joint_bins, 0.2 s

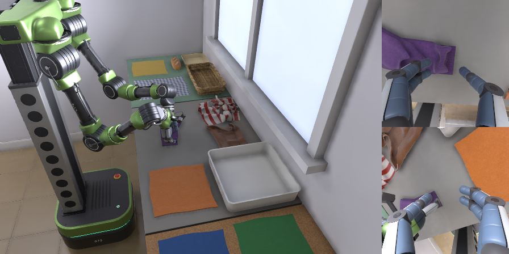R joints 32 8 122 59 -105 115, 507 -332 152, 32 13 -94, -47 -84 -27, 53, tips 0 -35 145, 12 35 146, -12 34 146. L joints -41 32 75 29 -86 128, 503 -212 57, 1 7 -100, -13 -99 -7, 53, tips 0 36 145, 12 -35 146, -12 -34 147. Torso joints 552. Base. Camera 357 -1368 975, 17 78 -60, 97 -22 -1

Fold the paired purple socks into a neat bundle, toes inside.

128 128 128 128 128 128 107 128 128 128 128 128 128 128 128 128 128 127 123 128 133 125 108 128 128 128 128 128 128 128 128 128 128 128 128 128
